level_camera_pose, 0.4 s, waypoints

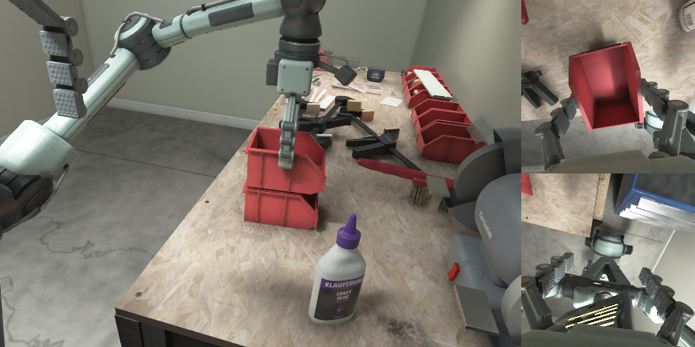R -180 124 241, 0 100 0, -25 0 -97, 116. L 66 276 570, 0 100 0, -16 0 -99, 102. Camera 1317, 3 50 87, 100 -6 0
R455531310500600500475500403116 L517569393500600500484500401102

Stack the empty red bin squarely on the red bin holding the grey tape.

L517570393500600500484500401096
